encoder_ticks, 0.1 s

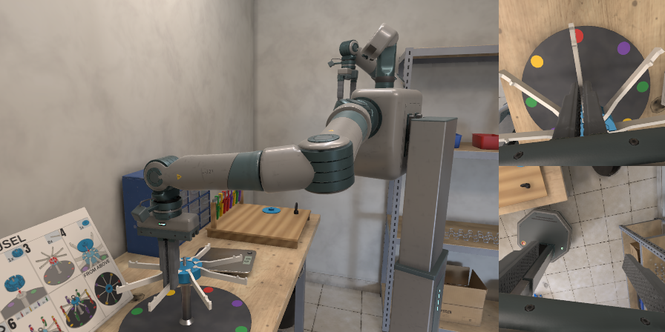R joints 134 68 -84 126 -46 114 -111, 338 -352 548, 0 0 -100, 0 -100 0, 128. L joints 109 113 -114 92 83 -84 95, 252 785 157, 0 0 -100, 92 40 0, 5. Torso joints 897. Base. Camera -336 1221 571, 62 -76 -19, -78 -63 0
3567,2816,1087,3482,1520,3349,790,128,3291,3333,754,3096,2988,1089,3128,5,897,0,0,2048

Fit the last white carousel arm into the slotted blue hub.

3567,2816,1087,3482,1521,3349,790,128,3291,3332,753,3094,2989,1089,3127,45,897,0,0,2048
